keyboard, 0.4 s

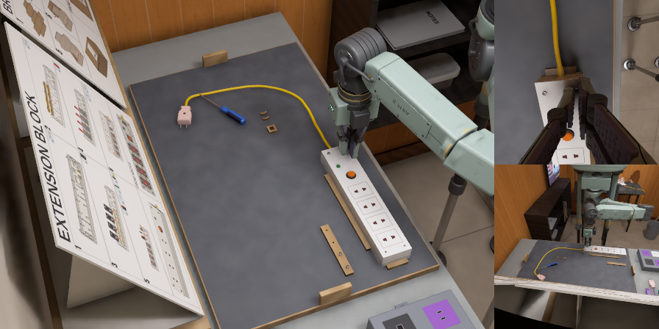R 178 1058 944, 0 100 0, 97 0 25, 4. Base. Camera 1124, -2 76 65, 100 2 0

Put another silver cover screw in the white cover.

> a5 w1 e49 x4
